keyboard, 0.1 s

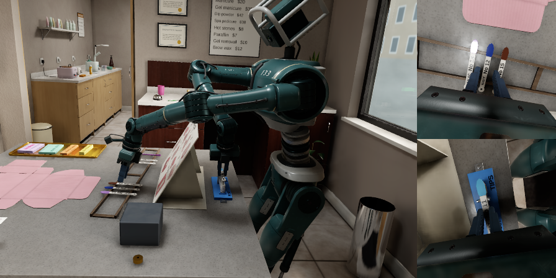R 80 472 1175, -1 96 28, 100 -1 6, 13. L -301 484 1111, -27 96 2, 5 0 100, 28. Base. Camera 547, 1 28 96, 100 -5 0

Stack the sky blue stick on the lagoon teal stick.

R> f3 x13 L> f9 w1
